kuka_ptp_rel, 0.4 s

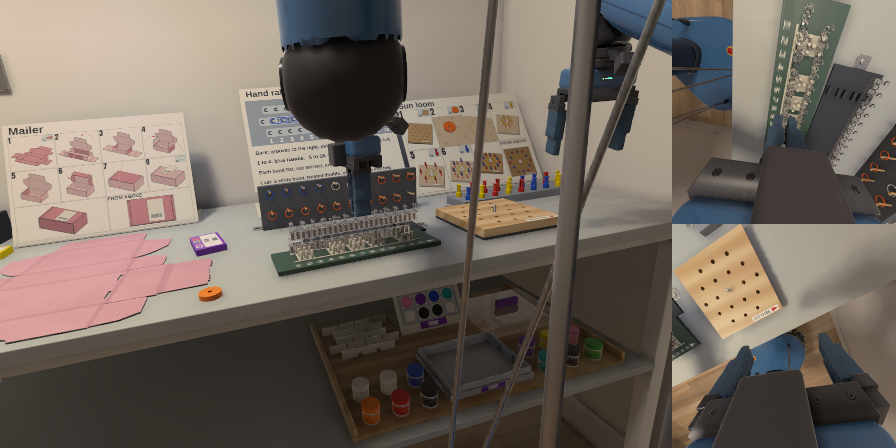R joints -5 -2 119 -1 -109 5, 435 -187 163, 14 0 -99, 0 -100 0, 94. L joints -2 -5 108 0 -103 111, 403 202 88, 0 0 -100, 95 32 0, 7. Torso joints 755. Base. Camera -231 215 250, 96 5 -28, 3 -100 -8

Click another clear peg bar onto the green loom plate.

L: PTP_REL {A1 -0.04, A2 -0.02, A3 -0.58, A4 0.00, A5 0.59, A6 0.35}
L: GRIP(4.7)
